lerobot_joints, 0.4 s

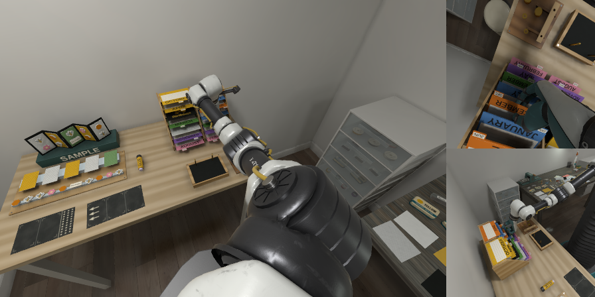R joints 37 39 56 19 -76 -154, 520 -669 155, 61 -64 -47, -33 34 -88, 14, tips 15 32 124, 23 62 125, 6 61 125, -10 40 66, -21 39 60. Torso joints 459. Base. Head -55 48. Camera 37 -71 710, 39 -54 -74, -82 -58 0
{"j1.pos": 37.1, "j2.pos": 38.5, "j3.pos": 55.6, "j4.pos": 19.1, "j5.pos": -75.6, "j6.pos": -154.3, "grip.pos": 15, "thumb_x.pos": 15.1, "thumb_y.pos": 32.1, "thumb_z.pos": 124.3, "index_x.pos": 23.4, "index_y.pos": 61.7, "index_z.pos": 125.1, "middle_x.pos": 6.5, "middle_y.pos": 61.3, "middle_z.pos": 125.5, "ring_x.pos": -9.8, "ring_y.pos": 40.3, "ring_z.pos": 66.3, "little_x.pos": -21.3, "little_y.pos": 39.1, "little_z.pos": 59.8, "t1.pos": 459.1, "forward.pos": 0.0, "left.pos": 0.0, "turn_left.pos": 0.0, "pan.pos": -54.7, "tilt.pos": 47.9}

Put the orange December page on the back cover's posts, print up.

{"j1.pos": 36.5, "j2.pos": 38.9, "j3.pos": 56.7, "j4.pos": 19.7, "j5.pos": -76.2, "j6.pos": -154.2, "grip.pos": 0, "thumb_x.pos": 15.2, "thumb_y.pos": 39.9, "thumb_z.pos": 124.3, "index_x.pos": 23.4, "index_y.pos": 54.5, "index_z.pos": 125.2, "middle_x.pos": 6.5, "middle_y.pos": 51.2, "middle_z.pos": 125.6, "ring_x.pos": -9.8, "ring_y.pos": 40.4, "ring_z.pos": 66.4, "little_x.pos": -21.5, "little_y.pos": 39.1, "little_z.pos": 60.0, "t1.pos": 459.1, "forward.pos": 0.1, "left.pos": -0.3, "turn_left.pos": 0.0, "pan.pos": -54.7, "tilt.pos": 47.9}
